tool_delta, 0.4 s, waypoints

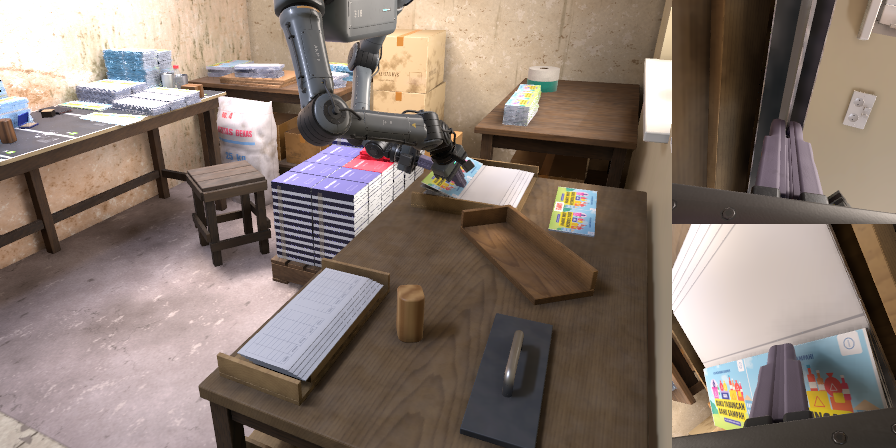R 342 555 1430, 46 78 42, -58 62 -52, 0. L 305 560 1585, 87 22 -45, 19 -98 -10, 1. Base. Camera 619, -1 43 90, 100 3 0

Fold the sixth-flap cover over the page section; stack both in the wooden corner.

R500496495500500500500 L500500500500500500499 B500500500
